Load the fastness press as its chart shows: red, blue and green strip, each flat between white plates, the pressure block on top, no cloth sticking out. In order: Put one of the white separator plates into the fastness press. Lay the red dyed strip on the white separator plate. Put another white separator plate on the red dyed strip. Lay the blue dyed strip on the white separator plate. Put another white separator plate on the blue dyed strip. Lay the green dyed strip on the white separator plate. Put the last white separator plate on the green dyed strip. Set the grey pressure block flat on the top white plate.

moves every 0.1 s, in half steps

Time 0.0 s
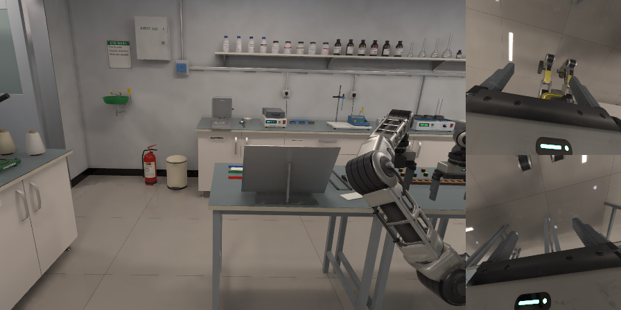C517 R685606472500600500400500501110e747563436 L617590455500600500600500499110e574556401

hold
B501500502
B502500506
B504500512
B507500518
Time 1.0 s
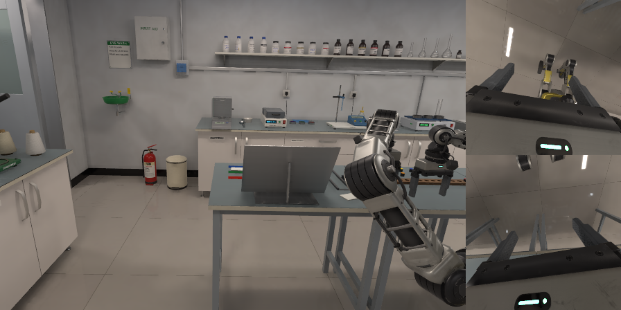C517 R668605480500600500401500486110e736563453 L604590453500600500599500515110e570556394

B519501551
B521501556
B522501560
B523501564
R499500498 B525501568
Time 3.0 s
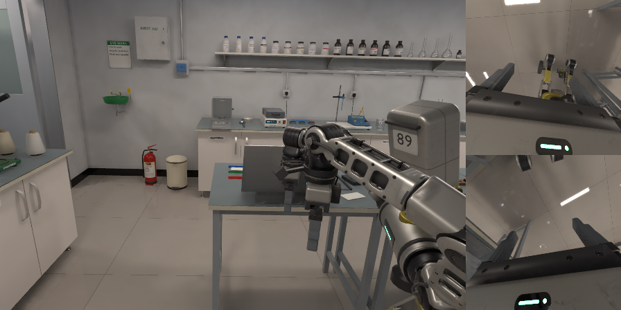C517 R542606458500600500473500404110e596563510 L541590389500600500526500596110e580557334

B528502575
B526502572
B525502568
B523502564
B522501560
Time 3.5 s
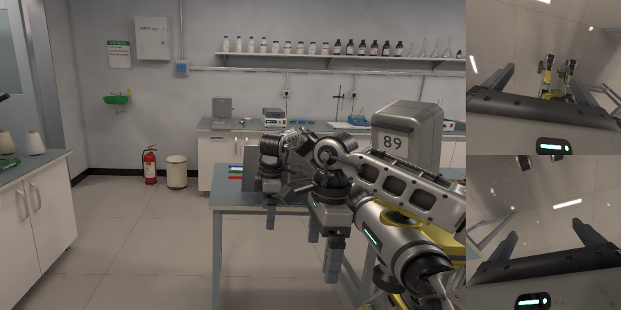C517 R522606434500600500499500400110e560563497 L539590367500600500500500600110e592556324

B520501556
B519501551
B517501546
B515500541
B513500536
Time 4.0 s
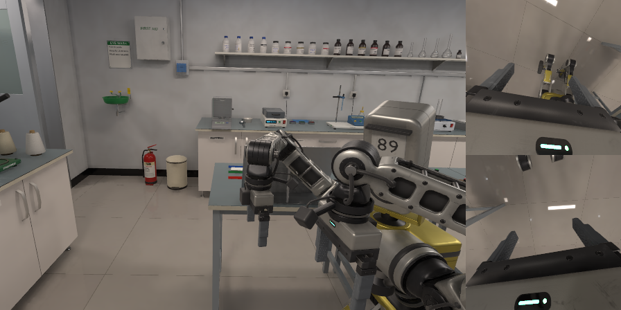C517 R512606416500600500517500401110e538563484 L542590352500600500483500598110e601556319

B511500530
B509500524
B507500518
R499500503 L499500503 B504500512
B502500506
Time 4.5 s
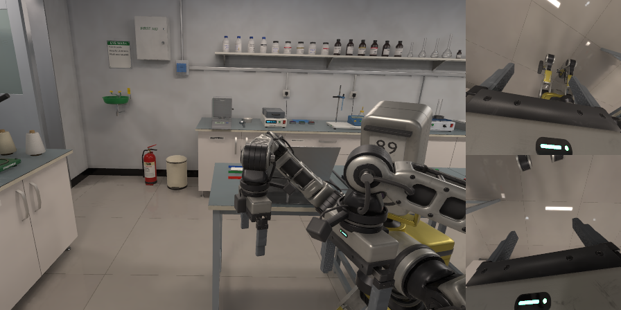C517 R509606408500600500524500403110e528563476 L543590347500600500475500597110e606556318

B501500501
B504500497
B507500495
B511500492
B515500490
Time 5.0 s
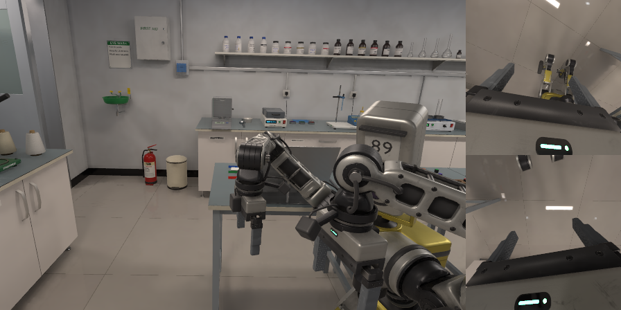C517 R506605409500600500522500403110e526563477 L538590347500600500477500597110e602556317

B519500487
B522500485
B525500483
B529499480
B532499478
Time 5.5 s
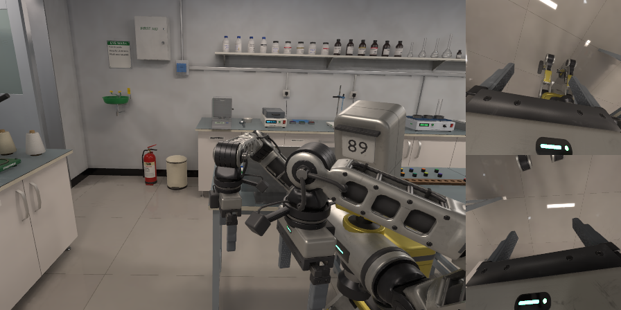C517 R492605413500600500516500401110e517563479 L520590349500600500484500599110e583556315

B535499476
R501500502 L498500501 B538499473
B542499471
B545499469
B548499467
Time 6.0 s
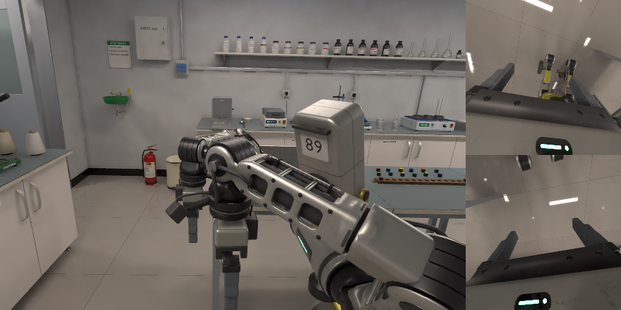C517 R469606421500600500505500400110e503563484 L490590355500600500494500600110e550556314

B550498465
B553498463
B555498461
B558498460
B560498458
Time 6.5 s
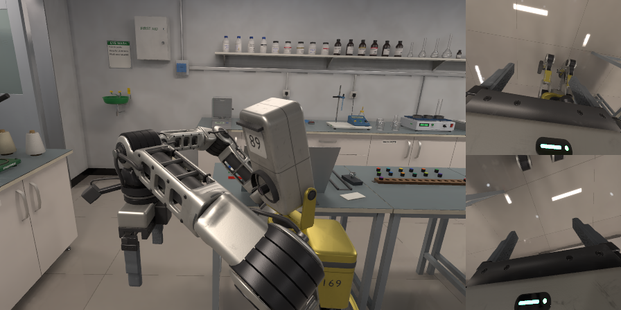C517 R441605436500600500491500400110e483563494 L452590368500600500509500600110e507556319

B563497457
B565497455
B566497454
B568497452
B570497452
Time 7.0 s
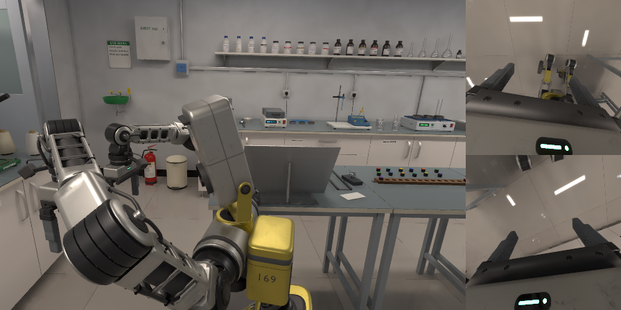C517 R410605460500600500473500404110e462563509 L409590390500600500526500596110e455556333

B571497451
B572497450
B573497449
B574496448
B575496448
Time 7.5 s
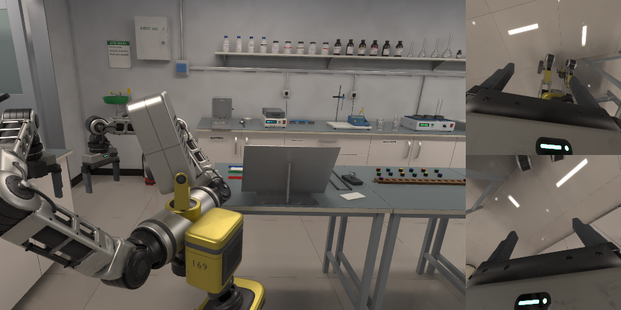C517 R381606492500600500455500411110e442563529 L367590424500600500544500590110e401556358

B576496447
B576497447
B576497447
B576496447
B576496447
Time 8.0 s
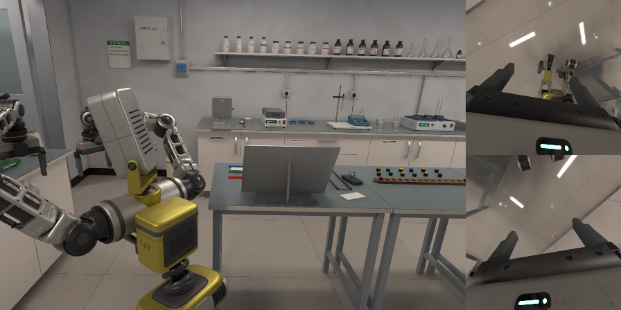C517 R359606530500600500438500421110e426563555 L331590466500600500561500579110e351556395

B576496448
B575497448
B574497448
B573496449
B573496450
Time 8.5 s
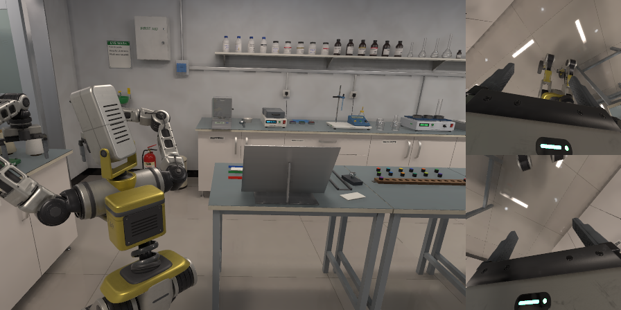C517 R344606571500600500424500435110e415563582 L304590514500600500576500565110e310556440

B572497450
B570497451
B568497452
B567497453
B565497455
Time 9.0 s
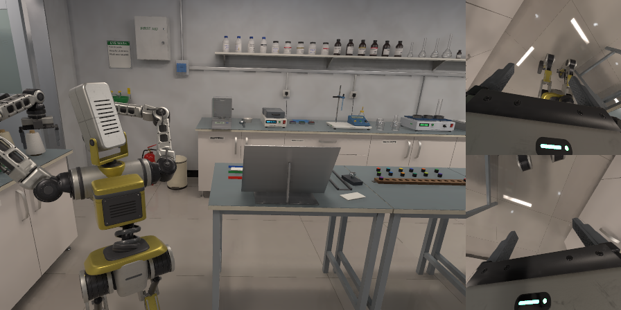C517 R338606611500600500413500450110e410563610 L289590562500600500586500550110e281556489

B563498457
B561498458
B559498459
B556498460
B554498462
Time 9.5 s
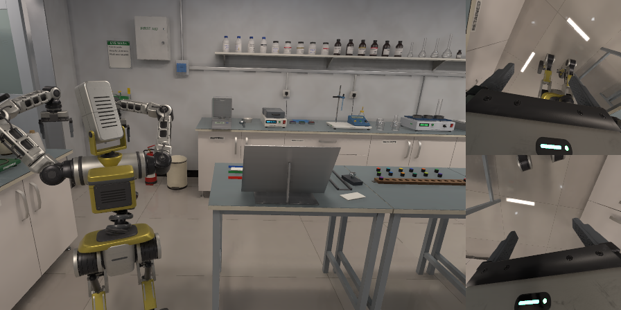C517 R339606646500600500407500464110e410563634 L283590605500600500593500536110e263556535

B551498465
B548499467
B545499468
B543499470
B540499473
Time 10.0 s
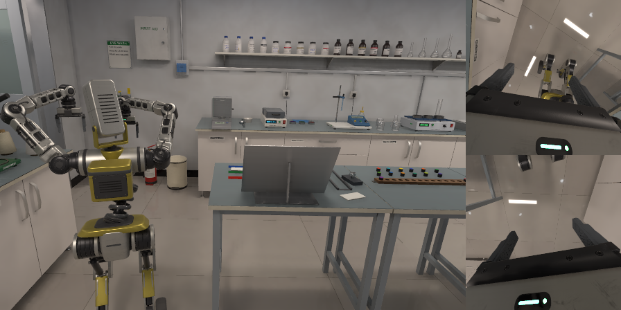C517 R344606673500600500403500476110e412563652 L283590639500600500597500525110e254556573

B536499475
L499500498 B533499477
B530499479
B526500482
R497500499 L499500498 B522500484
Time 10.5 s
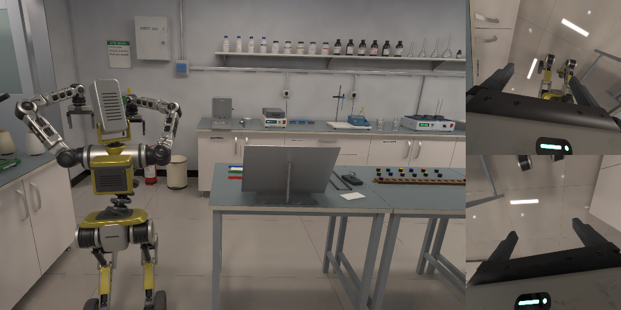C517 R348606690500600500401500484110e415563665 L285590661500600500599500517110e251556599

B519500487
R500500500 B516500489
B512500492
B508500494
B505500497
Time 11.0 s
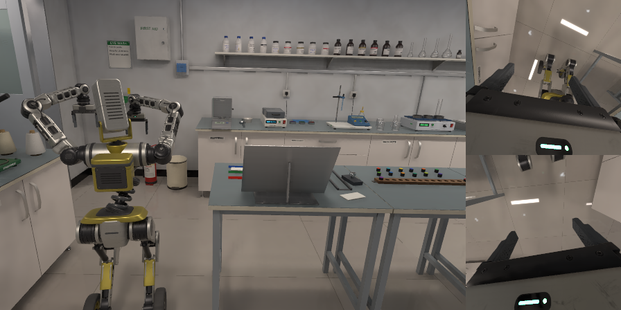C517 R351606697500600500401500487110e417563670 L286590670500600500599500514110e250556611

hold
hold
hold
hold
B503500498
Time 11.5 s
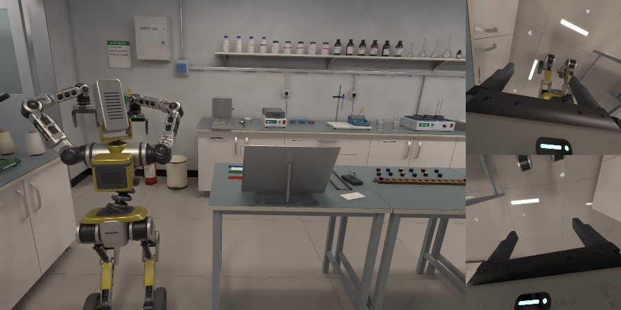C517 R351606697500600500401500487110e417563671 L286590670500600500599500513110e250556611

B507500496
B510500493
B513500491
B517500489
B521500487
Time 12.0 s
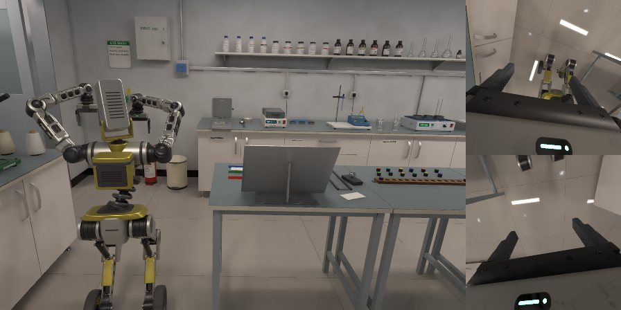C517 R353605704500600500400500490110e418563675 L287590680500600500599500510110e250556620

B524500484
B527499482
B530499480
B533499478
B537499476
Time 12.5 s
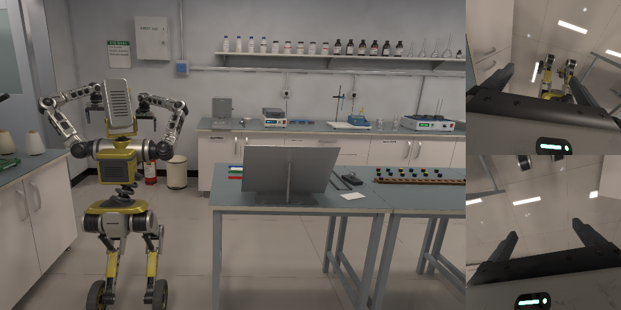C517 R360606720500600500400500498110e422563685 L292590700500600500600500503110e250556643

B540499474
B543499471
B546499469
B548499468
L501500502 B551498467
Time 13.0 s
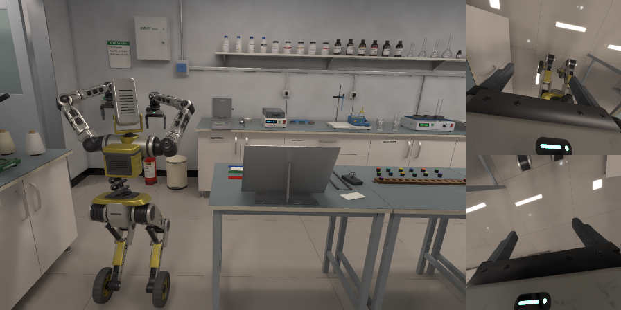C517 R372606743500600500400500509110e429563701 L303590732500600500600500491110e254556678

R502500499 B554498465
B557498462
B559498461
B561498460
B562498458
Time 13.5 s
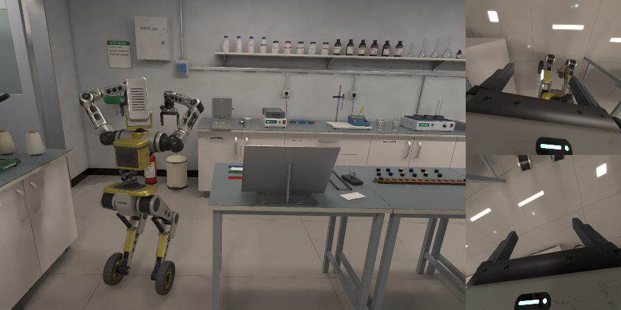C517 R391606771500600500403500523110e442563721 L321590770500600500597500477110e265556723

B564497457
B567497456
B569497455
B570497453
L502500499 B571497452
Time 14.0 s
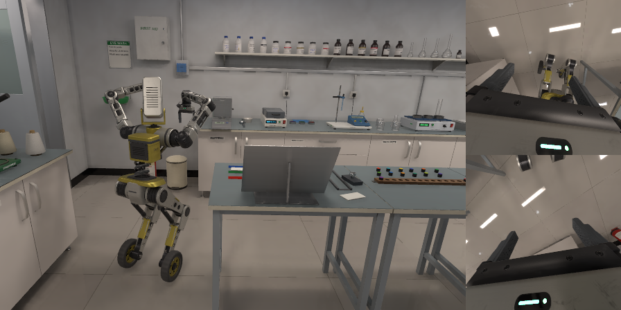C517 R419606799500600500408500540110e460563741 L350590810500600500592500460110e286556773

B572497452
B573497452
B574497451
B575497450
B576496450
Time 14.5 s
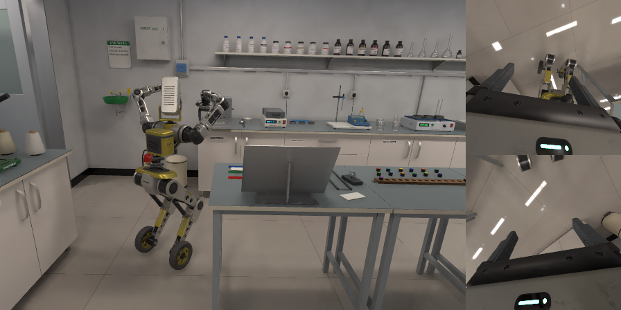C517 R454606824500600500417500556110e483563759 L388590847500600500583500444110e319556822

B576496450
B576496449
B576497449
B576497450
B576497450
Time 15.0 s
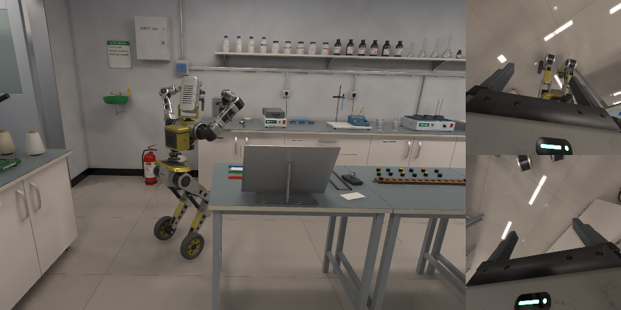C517 R494606842500600500430500571110e511563773 L434590878500600500571500429110e361556867

B576496450
B575496450
B574497451
B573497452
R500500500 B571497453
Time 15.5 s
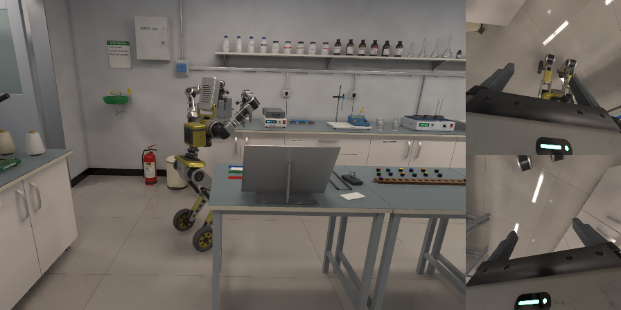C517 R537606853500600500444500583110e540563781 L484590899500600500556500417110e410556901

B570497453
B569497454
B568497455
L500500500 B566497456
B564498458
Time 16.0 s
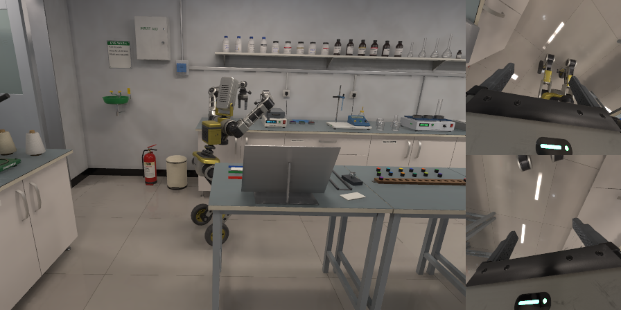C517 R576606854500600500459500591110e567563784 L532590909500600500541500409110e461556925

B562498459
B560498460
B557498462
B555498464
B552498465
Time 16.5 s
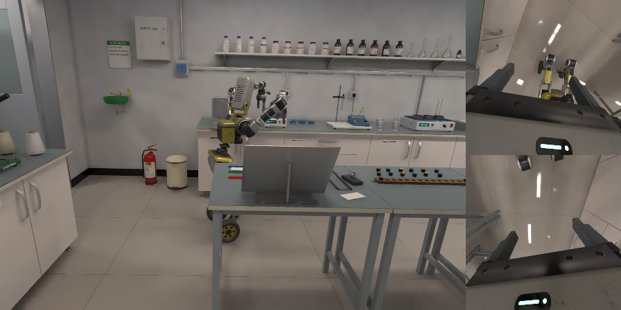C517 R609606851500600500473500596110e591563782 L574590911500600500528500404110e506556937

B550499467
B547499469
B545499471
B541499472
B538499474
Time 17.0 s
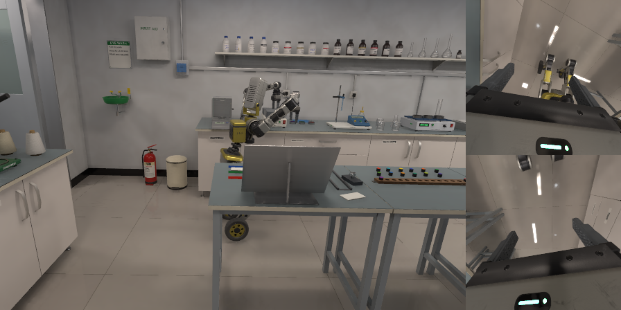C517 R635606845500600500484500599110e609563779 L607590909500600500516500401110e543556943

B535499477
B532499479
B529500481
B525500483
R499500503 L498500501 B522500486
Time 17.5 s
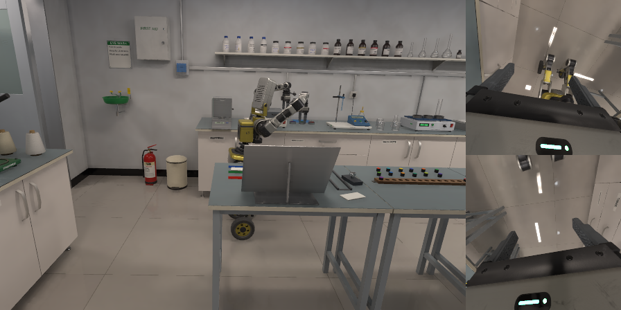C517 R651606840500600500491500600110e621563775 L627590905500600500509500400110e568556944

B519499488
B515500490
B511500492
B508500495
B504500497
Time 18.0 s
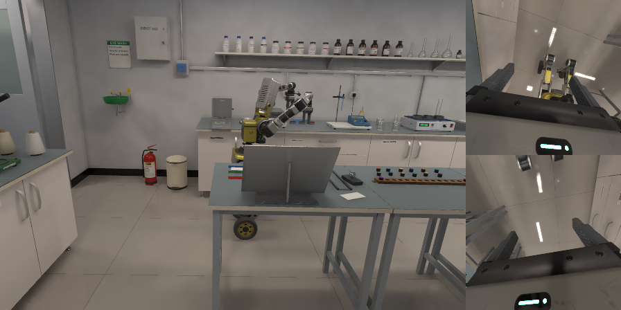C517 R658606837500600500494500600110e626563773 L636590903500600500506500400110e579556943

hold
hold
hold
hold
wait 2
B501500498
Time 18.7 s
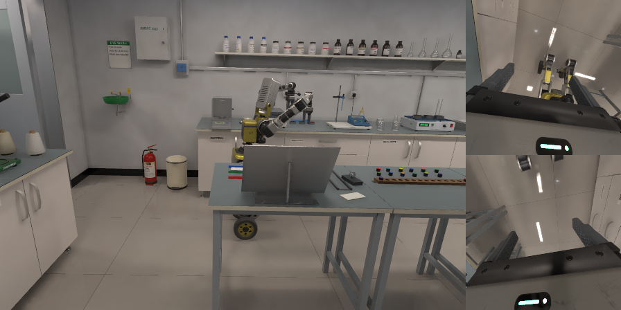C517 R657606837500600500494500600110e626563773 L636590903500600500506500400110e580556944

B503500493
B506500487
B509500481
B512500476
B514500471
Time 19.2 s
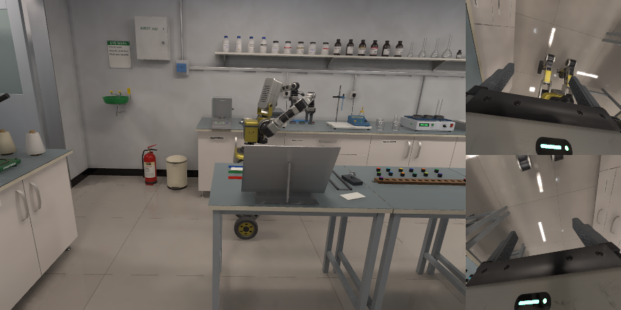C517 R661606831500600500501500600110e626563770 L644590898500600500499500400110e589556942

L502500499 B516499465
B519499460
R501500497 B521499456
B523499451
B526499446
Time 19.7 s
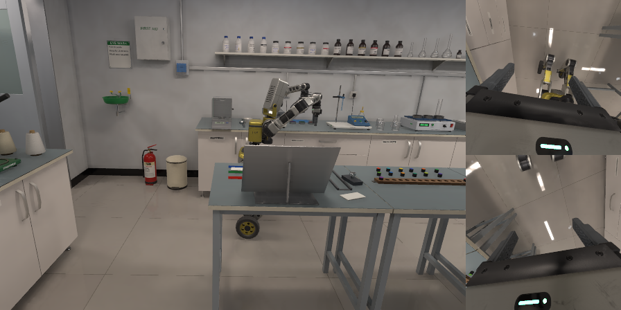C517 R669606813500600500518500598110e625563759 L664590882500600500483500402110e615556935

B528499442
B529498438
L499500498 B531498434
R499500498 B533498431
B534498428
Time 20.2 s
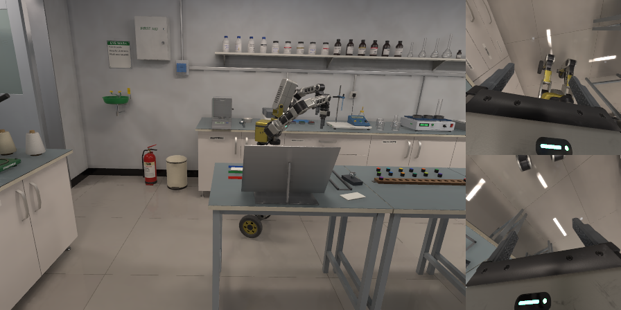C517 R676606785500600500541500591110e619563744 L688590853500600500459500409110e653556918

B535497425
B537497422
B538497420
B539497418
B539497416
